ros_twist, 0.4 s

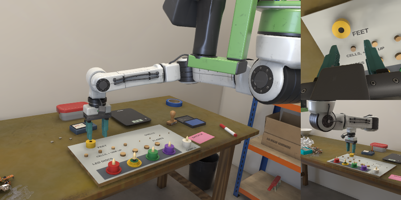R 906 54 818, -1 0 -100, -34 -94 0, 51. Camera 247 626 1234, 56 -77 -29, -79 -60 7

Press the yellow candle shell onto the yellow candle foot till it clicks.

twist: {linear: {x: 0.070, y: 0.010, z: -0.051}, angular: {x: 0.00, y: 0.00, z: 0.00}}
gripper: {position: 0.051}
